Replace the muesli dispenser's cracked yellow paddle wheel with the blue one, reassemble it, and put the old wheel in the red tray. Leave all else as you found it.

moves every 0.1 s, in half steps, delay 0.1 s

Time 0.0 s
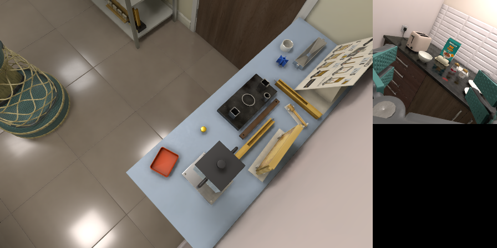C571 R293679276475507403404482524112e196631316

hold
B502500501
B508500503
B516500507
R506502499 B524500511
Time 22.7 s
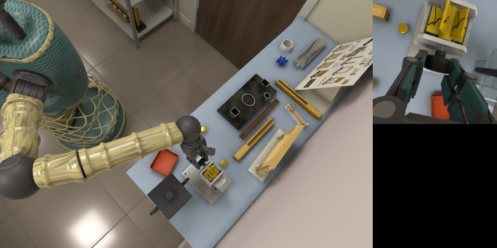C571 R524735294524594475429500429035e398664267

R462498539
R451496551
R448496554e478492494
R450496552
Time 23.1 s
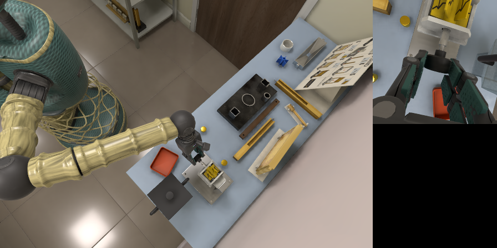C571 R519735299525593474429500430035e395662267

R456496547
R470494535
R487500515
hold
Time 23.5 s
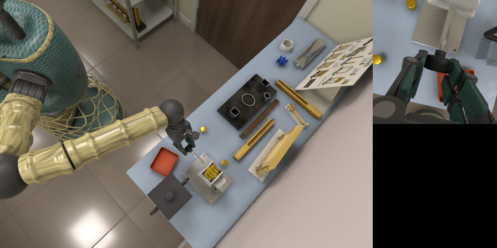C571 R510734309525593475429500429035e392660266

R499498502
hold
hold
hold
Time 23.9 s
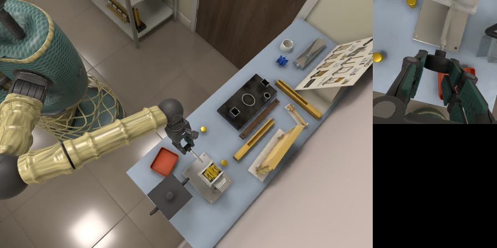C571 R510735309524594475429500429035e391660266

R500500500
R500500500
hold
R502500501
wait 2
R504518508502500501500
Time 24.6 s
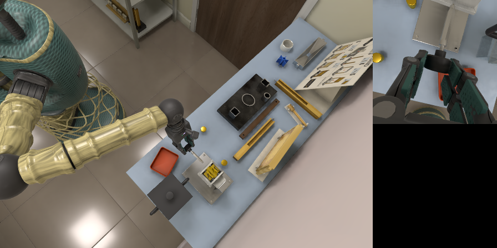C571 R510735309524594475429500429035e392660267

R512540514505500504500
R522566521505502506500e542522506
R526582526509502509500
R526594529509502509500
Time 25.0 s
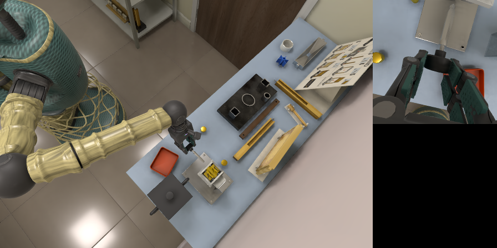C571 R513743311522595477429500430035e397662268

R524592528509502509500e557532514
R516574519e541530505
R504556508
R499538502
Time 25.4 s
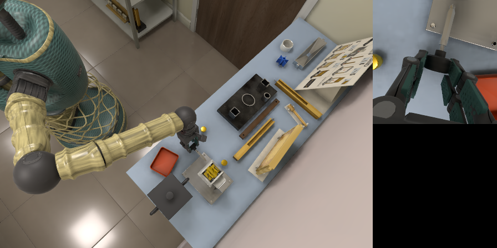C571 R518762316515597482428499431035e409669270

R499526502
R500514503
hold
hold
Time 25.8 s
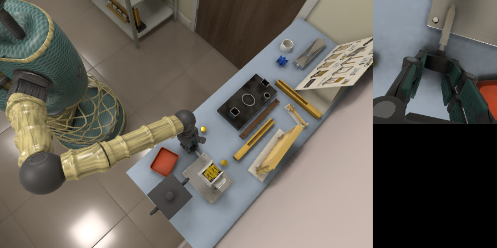C571 R518768317516597483428500431035e410670270

R499504502500500500517
hold
hold
hold
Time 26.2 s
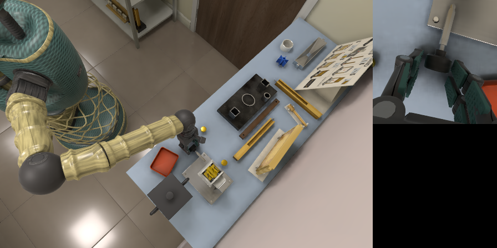C571 R517768317516597483428500431053e410670270

hold
hold
hold
hold
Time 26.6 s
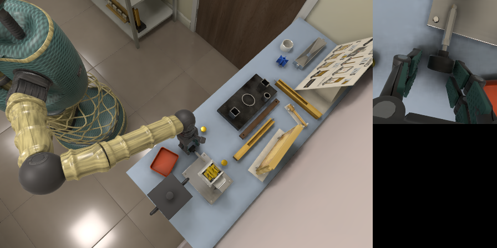C571 R517768317516597483428500431052e410670270

hold
hold
R500486500
R501466498
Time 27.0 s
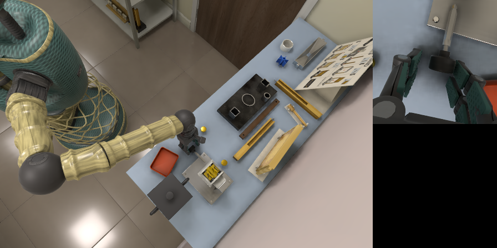C571 R517768317516597483428500431052e410670270

R501438496e482486497
R503420490501500498500e475484494
R510412473501500496500e470484490
R518410459500500493500e468486489
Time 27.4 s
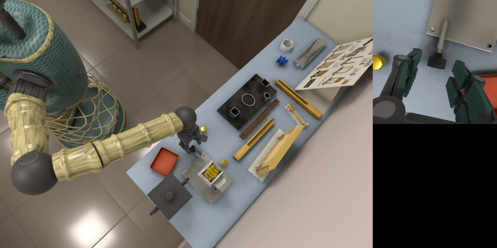C571 R518754315517597483428501431052e407668270

R520410453500500493500e469490488
R521410451500500490500e471490489
R523410452500500490500e474490491
R522412449500500490500e480492493
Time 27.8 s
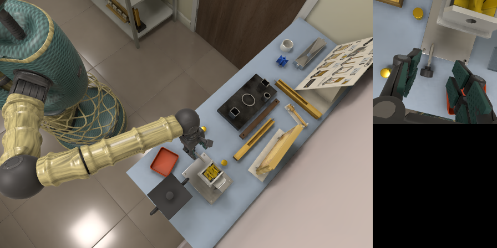C571 R523735304523596484428506430052e400665267

R526418444500500490500e483494493
R528426438500498490500e488498493
R530454435500498490500e494508491
R532484436499500492500e499516487
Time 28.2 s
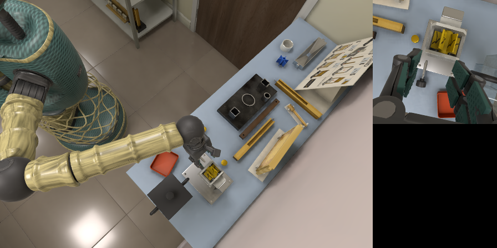C571 R528718292530594485430511430052e396664265

R528504448499500494500
R520510465501500496500
R509506484
hold
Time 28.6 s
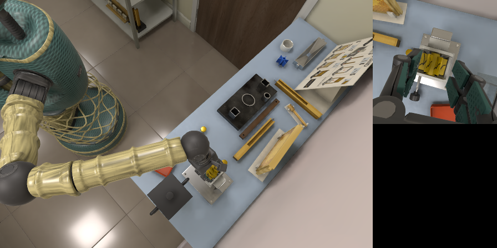C571 R533719282533593485430514430052e397667263

R499500502498500499500
hold
hold
R505508504497500500500
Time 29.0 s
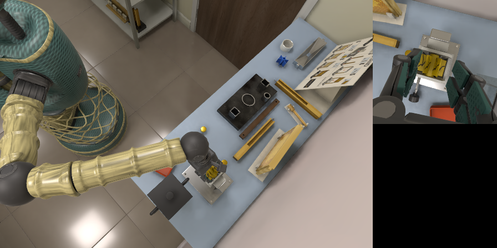C571 R533719281534593485430514430052e396668263

R509518504496500502500
R513528502495500504500
R511532498
R510530497
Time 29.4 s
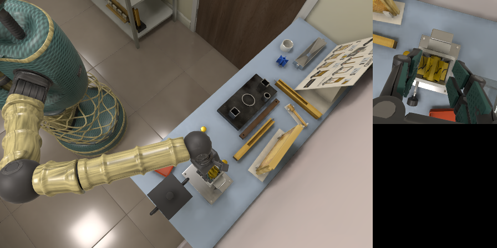C571 R536724282532593482430511430052e399667264

R507522498
R503510500
hold
hold
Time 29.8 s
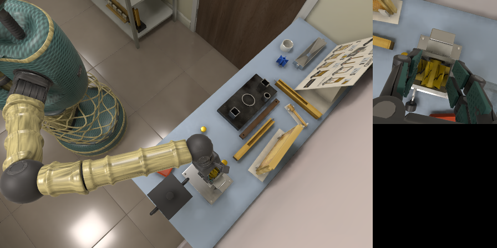C571 R537728281532593482430511430052e401669265

hold
hold
R500498500500500500471
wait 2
R500500503
